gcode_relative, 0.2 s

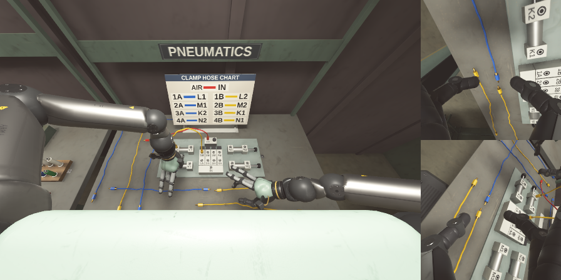R 256 -117 212, 10 75 -65, 70 41 59, 49, tips 0 -40 145, 23 99 132, 0 27 147, -23 103 129. L 346 153 185, -15 -5 -99, 94 -32 -12, 42, tips 0 37 136, 23 -102 129, 0 -23 131, -23 -102 129. Base. Head 0 57. Camera 124 -1 821, 54 0 -84, 0 -100 0

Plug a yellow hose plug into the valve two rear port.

T1 G91 G1 X-2.0 Y-8.3 Z8.4 A7.2 B9.4 C-6.7 S36.2
T1 M100 (thumb) 0.0 6.6 0.0
T1 M100 (middle) 0.0 -2.3 0.1
T2 G91 G1 X-30.0 Y-23.2 Z-30.1 A1.5 B-0.8 C4.7 S30.2
T2 M100 (thumb) 0.0 -5.6 -1.6
